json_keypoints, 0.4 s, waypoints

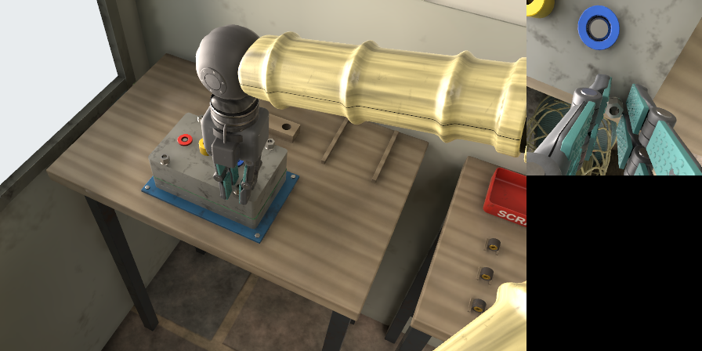R 576 -166 106, 0 0 -100, -13 -99 0, 18. Camera 116 -295 707, 62 12 -77, 20 -98 0
{"arm": {"points": [575.9, -165.7, 226.1, 578.2, -146.6, 106.1, 573.1, -184.6, 106.0]}}

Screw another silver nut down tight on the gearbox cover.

{"arm": {"points": [575.2, -165.6, 226.1, 562.7, -150.8, 106.1, 587.2, -180.3, 106.1]}}
